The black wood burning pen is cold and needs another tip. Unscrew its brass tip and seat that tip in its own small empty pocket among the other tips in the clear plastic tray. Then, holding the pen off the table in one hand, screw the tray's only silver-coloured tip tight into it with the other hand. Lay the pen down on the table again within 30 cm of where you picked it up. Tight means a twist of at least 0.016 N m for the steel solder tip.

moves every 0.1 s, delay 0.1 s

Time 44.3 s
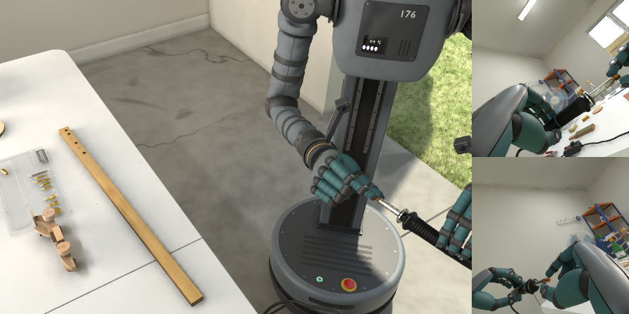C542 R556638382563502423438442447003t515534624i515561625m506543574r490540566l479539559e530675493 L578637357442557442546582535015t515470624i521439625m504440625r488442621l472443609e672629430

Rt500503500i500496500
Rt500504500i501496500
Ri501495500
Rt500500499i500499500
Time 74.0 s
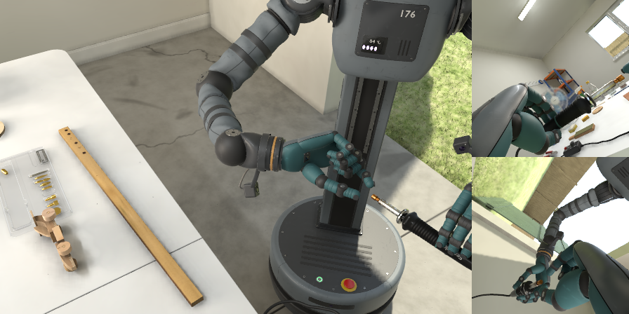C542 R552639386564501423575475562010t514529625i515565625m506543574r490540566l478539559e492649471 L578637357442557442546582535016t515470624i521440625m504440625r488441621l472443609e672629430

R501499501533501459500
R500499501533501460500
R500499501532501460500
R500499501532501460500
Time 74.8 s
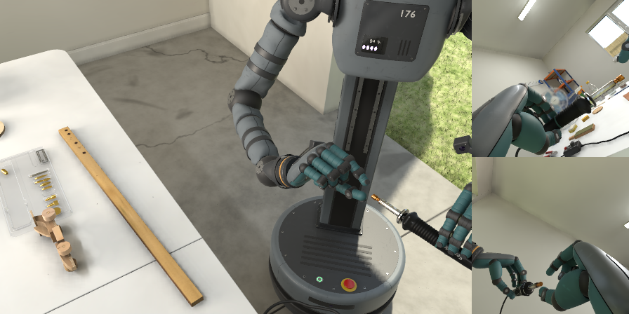C542 R552639386564501423486402487010t514529625i515565625m506543574r490540566l478539559e507667486 L578637357442557442546582535016t515470624i521440625m504440625r488441621l472443609e672629430

R500499501533501461500
R500500501531501463500
R500501501519500477500
R500501501506500493500
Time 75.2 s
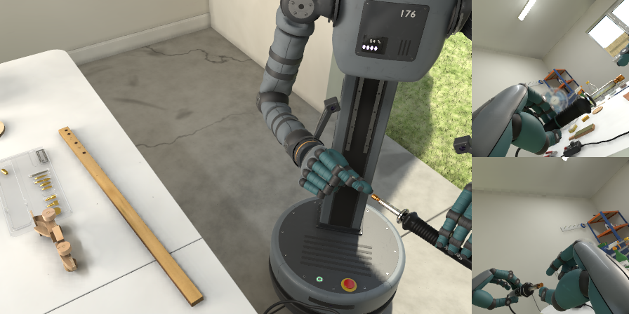C542 R552638387564500423439440449010t514529625i515565625m506543574r490540566l478539559e525674497 L578637357442557442546582535016t515470624i521440625m504440625r488441621l472443609e672629430

hold
hold
R504501497499501500500
R509502493499501499500
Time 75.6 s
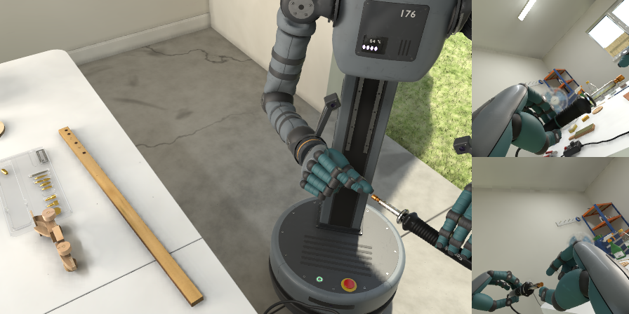C542 R552639386564500423437443448010t514529625i515565625m506543574r490540566l478539559e528675498 L578637357442557442546582535016t515470624i521440625m504440625r488441621l472443609e672629430

R509501491499501499500
R507500493
R504500497
hold
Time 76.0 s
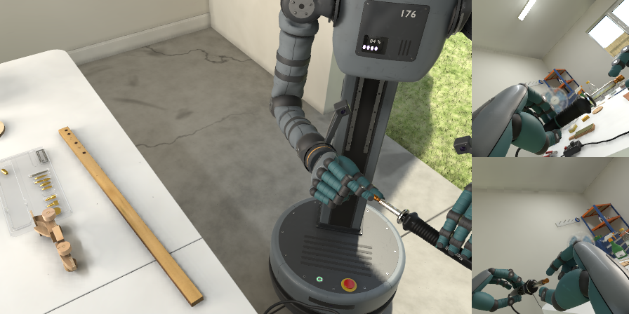C542 R556639383563499422436443449010t514529625i515565625m506543574r490540566l478539559e533675494 L578637357442557442546582535016t515470624i521440625m504440625r488441621l472443609e672629430

hold
R499499501t500504500i500497500
Rt500506500i500495500
Rt500506500
Rt501506500i501495500
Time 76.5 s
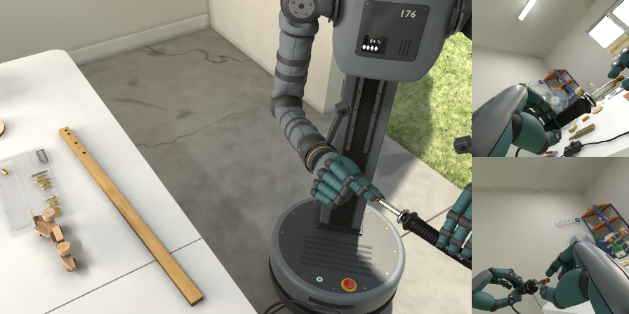C542 R556639382563499422436443449005t515533625i515561626m506543574r490540566l478539559e533675494 L578637357442557442546582535016t515470624i521440625m504440625r488441621l472443609e672629430

Rt501506500i501495500
Rt500506500i500495500
Ri500494500
Rt500504498i500496498m500500499r500500499
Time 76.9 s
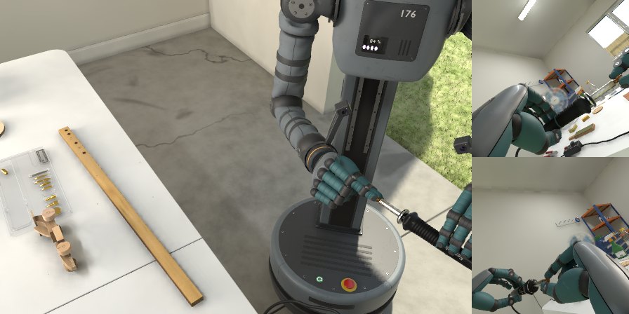C542 R556639382563499422436443449000t515538625i516557626m506543574r490540566l478539559e533675494 L578637357442557442546582535016t515470624i521440625m504440625r488441621l472443609e672629430

Rt501508497i501492497m500500497r500500497l501501498
hold
Rt501511497i502491497m500500497r500500497l501501497
Rt501510497m500500497r500500497
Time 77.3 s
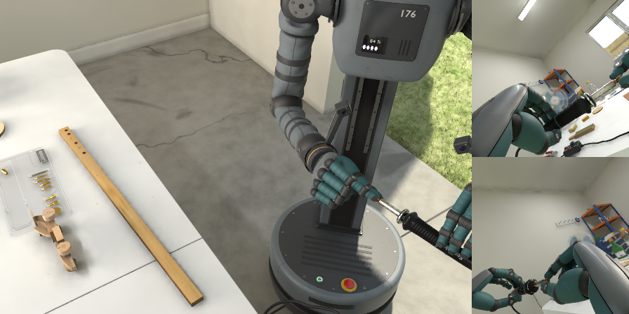C542 R556639382563499422436443449000t515538625i516556626m506543572r490540564l479539558e533675494 L578637357442557442546582535016t515470624i521440625m504440625r488441621l472443609e672629430

Rm500500497r500500497l500500498
Rm500500497r500500497l500500498
hold
R500500501499500501500m500500497r500501498l500501498
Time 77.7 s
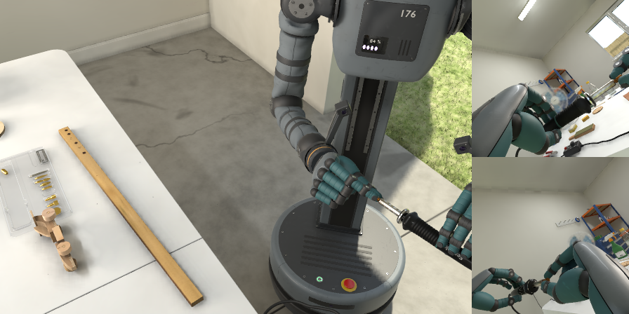C542 R556639382563499422436443449000t515539625i517557626m506544568r490540560l479540554e533675494 L578637357442557442546582535016t515470624i521440625m504440625r488441621l472443609e672629430

R499500501496500504500
R499500501492500509500
R499500501488500515500m500501498r499501498l500501499
R499500501484501519500
